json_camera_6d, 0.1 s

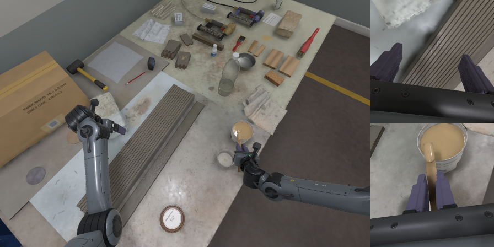R 262 113 860, 6 -39 92, 99 11 -1, 17. L -326 34 812, 13 25 96, 99 2 -14, 94. Base. Head 0 64. Camera 951, 0 -44 -90
{"right": {"position": [0.262, 0.113, 0.860], "rotation": [0.093, -0.916, -0.390, 0.994, 0.107, -0.015], "gripper": 0.017}, "left": {"position": [-0.326, 0.034, 0.812], "rotation": [0.059, -0.967, 0.249, 0.989, 0.023, -0.143], "gripper": 0.094}, "base": [0.000, 0.000, 0.000], "head": [0.000, 1.116]}

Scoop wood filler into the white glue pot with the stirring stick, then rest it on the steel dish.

{"right": {"position": [0.237, 0.153, 0.844], "rotation": [0.103, -0.917, -0.386, 0.995, 0.099, 0.029], "gripper": 0.000}, "left": {"position": [-0.326, 0.033, 0.811], "rotation": [0.059, -0.967, 0.249, 0.990, 0.023, -0.143], "gripper": 0.094}, "base": [0.000, 0.000, 0.000], "head": [0.002, 1.116]}
